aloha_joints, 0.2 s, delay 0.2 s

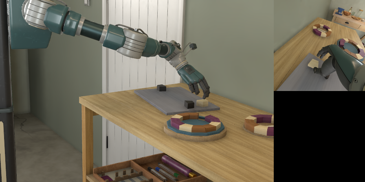R joints 71 20 -88 63 33 -83 135, 723 -136 68, 37 10 -92, 25 -97 -1, 42, tips 15 18 124, 24 75 126, 6 75 125, -10 40 66, -22 39 59. Torso joints 797. Base. Camera -103 -1838 565, 29 92 -25, 95 -30 2
[1.247, 0.342, -1.535, 1.096, 0.583, -1.450, 2.357, 0.44, 0.015, 0.018, 0.124, 0.024, 0.075, 0.126, 0.006, 0.075, 0.125, -0.010, 0.040, 0.066, -0.022, 0.039, 0.059, 0.797, 0.000, 0.000, 0.000]

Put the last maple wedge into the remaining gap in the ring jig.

[1.227, 0.298, -1.535, 1.008, 0.570, -1.405, 2.347, 0.38, 0.015, 0.023, 0.123, 0.023, 0.072, 0.125, 0.006, 0.073, 0.125, -0.010, 0.040, 0.065, -0.021, 0.039, 0.059, 0.797, 0.000, 0.000, 0.000]
